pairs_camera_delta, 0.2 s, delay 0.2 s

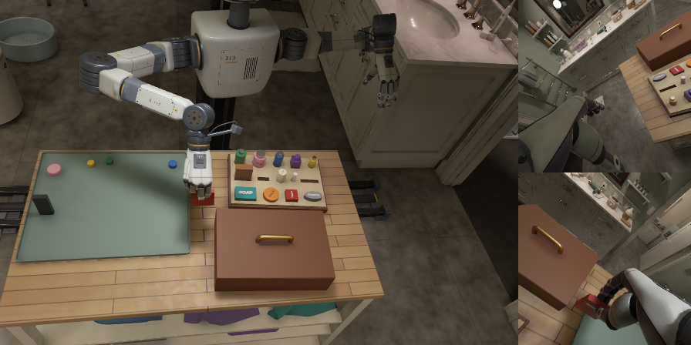R -161 55 1162, -15 62 77, 12 79 -61, 8, tips 16 33 124, 23 56 125, 7 56 125, -10 40 60, -21 40 54. L 397 -275 1399, -15 61 77, -33 -77 55, 96, tips 15 12 123, 21 -106 124, 4 -106 125, -13 -107 122, -28 -104 102. Base. Camera 1153, 15 -61 -77

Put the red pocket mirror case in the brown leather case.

R: position x=+89 y=-33 z=+36 rotation rx=+0.1 ry=+0.5 rz=+0.9 grip=-8 thumb thumb_x=+1 thumb_y=+14 thumb_z=-5 index index_x=-1 index_y=-7 index_z=-3 middle middle_x=-1 middle_y=-7 middle_z=-4 ring ring_x=+0 ring_y=+1 ring_z=-3 little little_x=+0 little_y=+1 little_z=-3 | L: position x=+0 y=+1 z=+0
